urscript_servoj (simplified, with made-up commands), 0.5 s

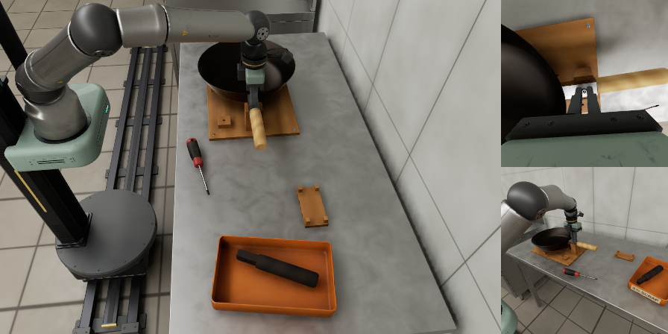R joints 41 50 62 84 -45 73 -151, 620 -44 119, 0 0 -100, -5 -100 0, 9. Torso joints 442. Base. Camera 519 -884 801, 7 65 -76, 99 -10 0
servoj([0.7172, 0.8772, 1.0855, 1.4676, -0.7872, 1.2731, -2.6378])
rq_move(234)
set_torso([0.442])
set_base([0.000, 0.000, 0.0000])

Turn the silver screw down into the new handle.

servoj([0.6405, 0.7902, 0.9161, 1.4671, -0.6485, 1.2043, -1.8461])
rq_move(255)
set_base([0.000, 0.000, -0.0003])
